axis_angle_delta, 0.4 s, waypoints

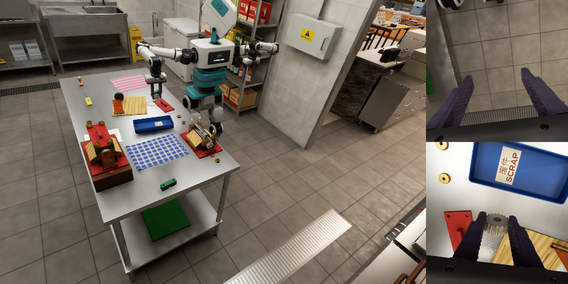R 235 -555 192, -10 2 -99, -9 -100 -1, 37. L 372 125 266, 0 0 -100, -1 100 0, 80. Base. Camera 1606 -1069 1005, -62 47 -63, 54 84 10

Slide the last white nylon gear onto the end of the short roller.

right position: 5.8 15.5 0.0; rotation: 0.22 0.21 0.95 5.3; gripper: 0.1
